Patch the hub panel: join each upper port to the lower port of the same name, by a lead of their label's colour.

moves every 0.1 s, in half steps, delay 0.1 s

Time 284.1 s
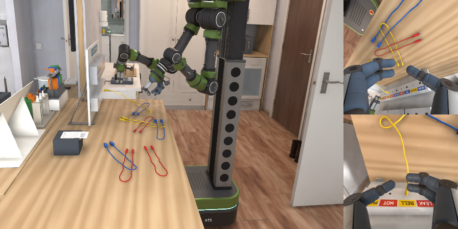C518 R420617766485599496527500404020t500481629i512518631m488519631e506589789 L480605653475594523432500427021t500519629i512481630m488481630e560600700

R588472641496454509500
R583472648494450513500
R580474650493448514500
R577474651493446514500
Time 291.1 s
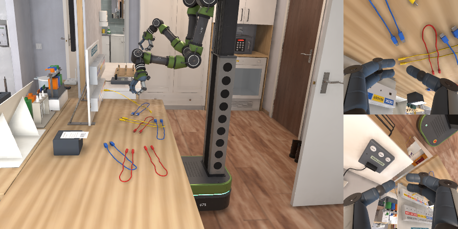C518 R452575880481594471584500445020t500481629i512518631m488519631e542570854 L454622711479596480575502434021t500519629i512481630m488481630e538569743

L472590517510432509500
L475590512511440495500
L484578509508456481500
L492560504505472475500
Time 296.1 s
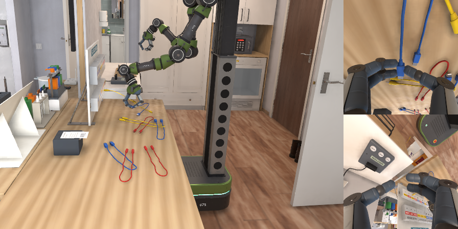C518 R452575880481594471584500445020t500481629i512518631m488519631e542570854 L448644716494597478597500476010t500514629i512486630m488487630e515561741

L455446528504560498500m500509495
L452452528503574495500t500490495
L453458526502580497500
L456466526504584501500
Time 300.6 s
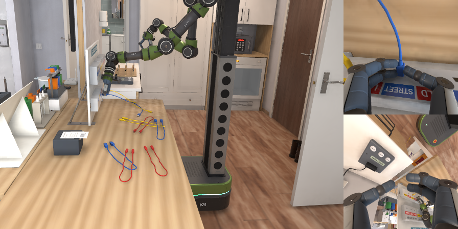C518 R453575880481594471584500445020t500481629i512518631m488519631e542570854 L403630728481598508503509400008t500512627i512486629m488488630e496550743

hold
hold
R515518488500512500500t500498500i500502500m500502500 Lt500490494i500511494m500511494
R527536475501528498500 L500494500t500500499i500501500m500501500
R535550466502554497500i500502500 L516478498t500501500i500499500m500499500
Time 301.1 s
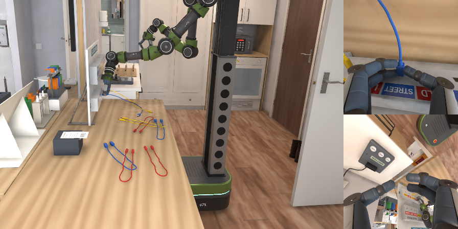C518 R453576880480594472583500444021t500481629i512518631m488519631e543570853 L403630728481598508503509400008t500512627i512486629m488488630e497550743

R537552462506576494500 L537462496t500502500i500497500m500497500
R538548465506592494500 L568446488t500502499i500497499m500497499
R536544469506600494500 L597442481t500503500i500497500m500496500
R529542474506606494500 L619444467t500503501i500498501
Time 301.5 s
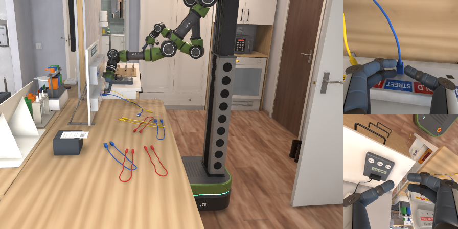C518 R459585874475595483552499415024t500479629i512520631m488520631e559568851 L409624727481598508503509400014t500516627i512483629m488485630e508557743

R524542475506610494500 L631450453t500503501
R521542476504608501500 L633454435498502499500t500502501m500499500
R520544475503602509500 L630454421t500502501m500499500
R521548473497592522500 L625454411497504498500
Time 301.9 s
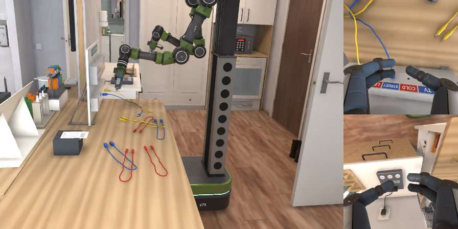C518 R462591870472596499504500400024t500479629i512520631m488520631e559569854 L426617721480598508503509400019t500518628i512482630m488482630e522564742

R522552474490582537500 L624452405
R523550477477580545500 L621450403496504499500
R521546483463582548500 L619450402494504498500
R517540485451588544500 L617452401
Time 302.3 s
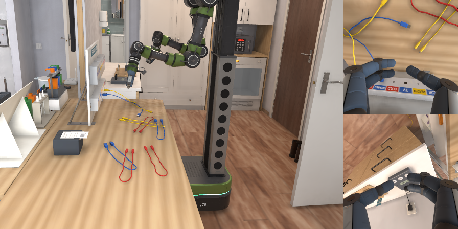C518 R465599866460591511458492410024t500479629i512520631m488520631e563568858 L445609706481598507501508400020t500519629i512482630m488482630e538569740

R513534487444590540500 L614452398494504498500
R511530488442592533500 L612452397
R508526488442594526500 L612452397494504498500
R508524491441596520500 L614450398494504498500
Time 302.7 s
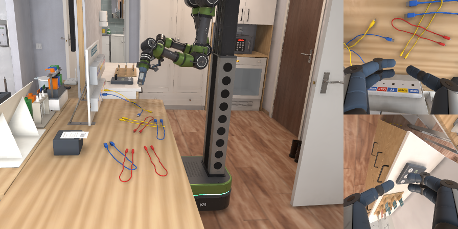C518 R467605863444582510428458445024t500479629i512520631m488520631e570566857 L463602690481598505499505400020t500519629i512482630m488482630e548570741

R508522491441596513500 L614452398
R508522491441596509500 L614450398494504498500
R507522490441596501500 L613450400
R505524489443598495500 L612452402
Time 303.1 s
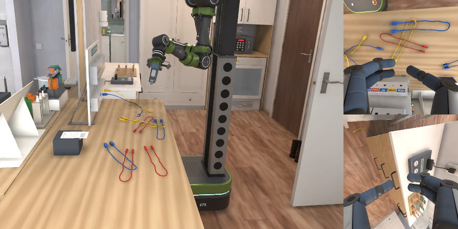C518 R468609862443581514419442504024t500479629i512520631m488520631e571566854 L481594674482598503497503400020t500519629i512482630m488482630e552570742

R503526488443598488500 L608454404496502499500
R503530488446596480500 L598458412
R503534488446594473500 L586462423497502498500
R506542484448592463500 L570468439
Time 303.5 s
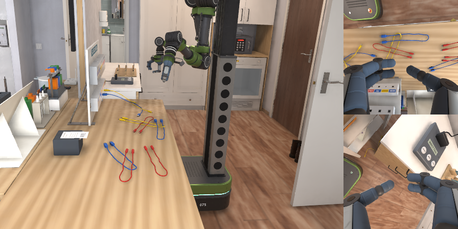C518 R468614860457589515438459567024t500479629i512520631m488520631e565567850 L500586656482598502495501400020t500519629i512482630m488482630e551570738

R505550482451590455500 L556476453
R507562476460584449500 L536484471
R506572473470574448500
R509570472481552461500
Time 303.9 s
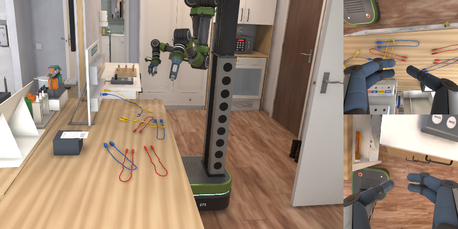C518 R469621857482598507468487594024t500479629i512520631m488520631e558569850 L508583649483599502495501400020t500519629i512482630m488482630e550570734

R508560477488532478500
R508538484
hold
hold
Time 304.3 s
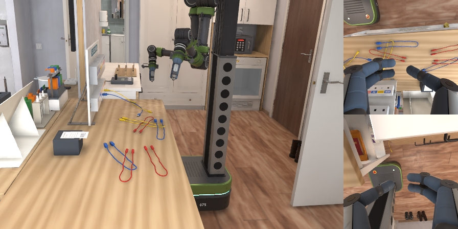C518 R471631853500600501490499600024t500479629i512520631m488520631e553569852 L508582649483599501495500400020t500519629i512482630m488482630e550569734

hold
R502500501500500500500
R501500503
hold
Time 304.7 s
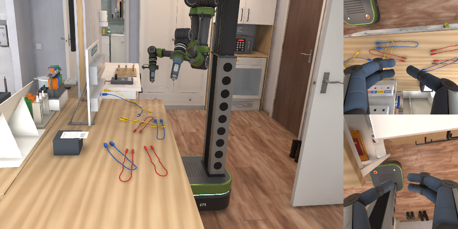C518 R471632852500600500491500600024t500479629i512520631m488520631e554569852 L508583649483599501495500400020t500519629i512482630m488482630e550569734

hold
B496500500
B484500500
L505498503499500502500 B468500500
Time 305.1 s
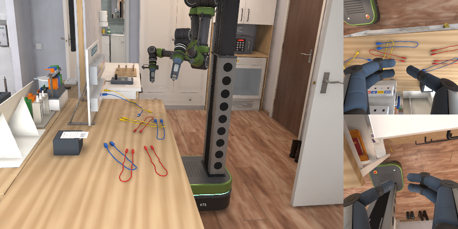C518 R472633852500600500491500600024t500479629i512520631m488520631e554569852 L509583649484599501495500400020t500519629i512482630m488482630e551569734

L512496503 B455500499
B450500499
B453500500
B463500500
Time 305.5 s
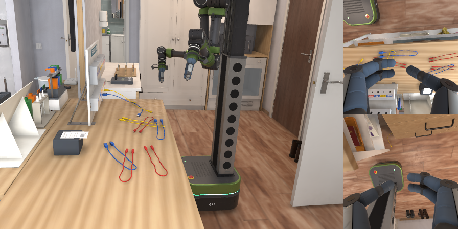C518 R492632855500600500491500600024t500479629i512520631m488520631e572569853 L530582651482598501495500400020t500519629i512482630m488482630e568570737

B478500500
hold
R484506499
hold
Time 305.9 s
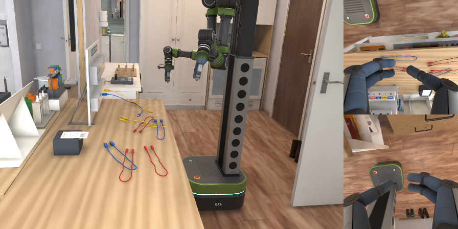C518 R500632856499600500491500600024t500479629i512520631m488520631e582570855 L537582652482598501495500400020t500519629i512482630m488482630e579570738

hold
hold
L515494503
hold
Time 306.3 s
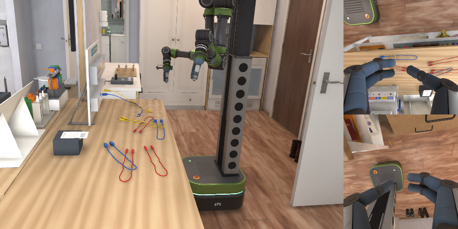C518 R499632856500600500491500600024t500479629i512520631m488520631e582569855 L536583652483599501495500400020t500519629i512482630m488482630e578570738

hold
hold
hold
hold
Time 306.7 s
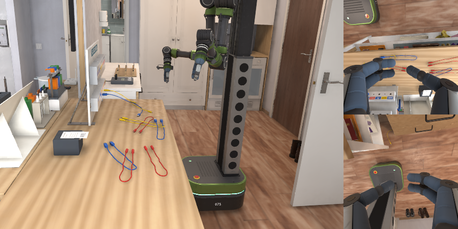C518 R499632856500600500491500600024t500479629i512520631m488520631e582569855 L536583652483599501495500400020t500519629i512482630m488482630e578570738

hold
hold
R502500501 L503500502
R500506500 L502504501
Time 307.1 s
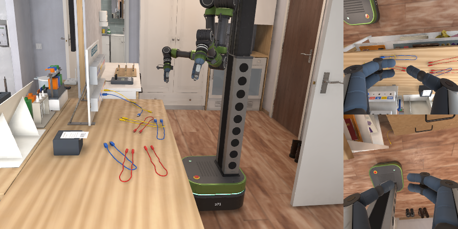C518 R499632856500600500491500600024t500479629i512520631m488520631e582569855 L536582652483598501495500400020t500519629i512482630m488482630e578570738

R499512502e500514500 L499512502e500512500
R502522501e500524500 L502520501e498524499
R502530501e500534500 L502530501e499534497
R503538502e500542500 L502536501e499542497
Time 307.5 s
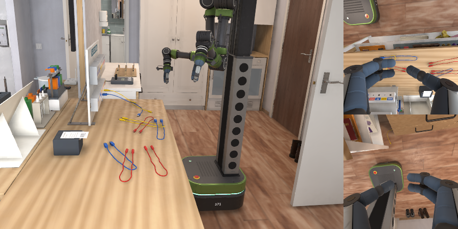C518 R499635856500600500491500600024t500479629i512520631m488520631e582572855 L536586652483599501495500400020t500519629i512482630m488482630e578572738

R502546501e500548500 L502546501e500548500
R502556501e500554500 L502554501e502554501
R502564501e500556500 L502562501e502556504
R502566501e500556500 L502566501e502558504
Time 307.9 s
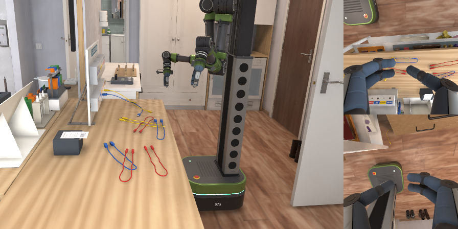C518 R499644856500600500491500600024t500479629i512520631m488520631e582580855 L536594652483599501495500400020t500519629i512482630m488482630e578580738

R502564501e500556500 L503564502e502558504
R502558501e500556500 L503558502e501558503
R502556501e500556500 L503554502e500556500
R502554501e500556500 L502554501e500556500
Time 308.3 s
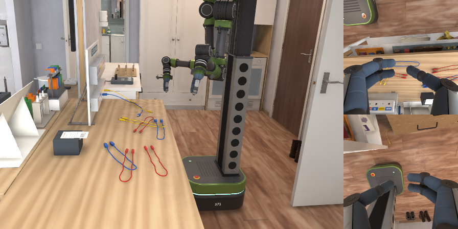C518 R499654856500600500491500600024t500479629i512520631m488520631e581589855 L536604652483598501495500400020t500519629i512482630m488482630e579589738

R502556501e500556500 L502556501e500556500
R502556501e500556500 L502556501e500556500
R502556501e500556500 L502554501e500556500
R502554501e500556500 L502552501e500556500
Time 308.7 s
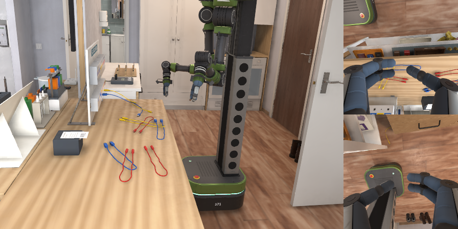C518 R499662856500600500491500600024t500479629i512520631m488520631e581596855 L536612652483599501495500400020t500519629i512482630m488482630e579596738

R502556501e500556500 L502554501e500556500
R502554501e500556500 L503554502e500556500
R502554501e500556500 L503554502e500556500
R502552501e500556500 L503552502e500556500
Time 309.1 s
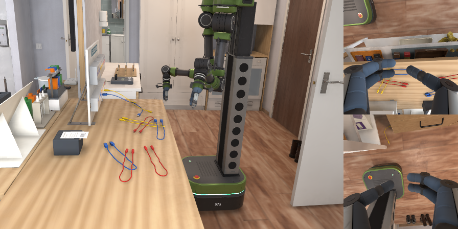C518 R499671856500600500491500600024t500479629i512520631m488520631e581605855 L536621652483599501495500400020t500519629i512482630m488482630e579605738

R502556501e500556500 L502556501e500556500
R502556501e500556500 L502556501e500556500
R502556501e500556500 L502556501e500556500
R502554501e500556500 L502554501e500556500
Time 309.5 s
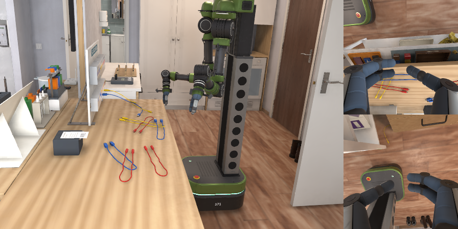C518 R499680856500600500491500600024t500479629i512520631m488520631e581614855 L536630652483599501495500400020t500519629i512482630m488482630e579614738

R502554501e500556500 L502552501e498556499
R502556501e500556500 L502554501e500556500
R502556501e500556500 L502554501e500556500
R502554501e500556500 L502554501e500556500
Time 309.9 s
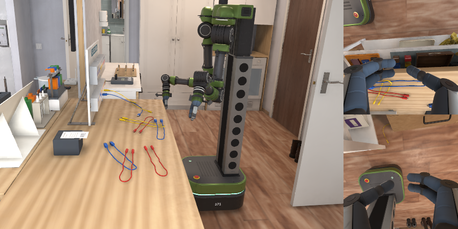C518 R499688856500600500491500600024t500479629i512520631m488520631e581623855 L536638652483599501495500400020t500519629i512482630m488482630e579623738

R502556501e500556500 L502554501e500556500
R502554501e500556500 L502554501e500556500
R502556501e500556500 L502554501e500556500
R502554501e500556500 L502554501e500556500
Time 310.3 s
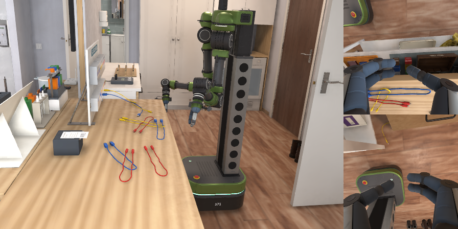C518 R499697856500600500491500600024t500479629i512520631m488520631e581631855 L536647652483599501495500400020t500519629i512482630m488482630e579632738

R502556501e500556500 L502554501e500556500
R502554501e500556500 L502554501e500556500
R502554501e500556500 L502552501e500556500
R502554501e500556500 L502554501e500556500
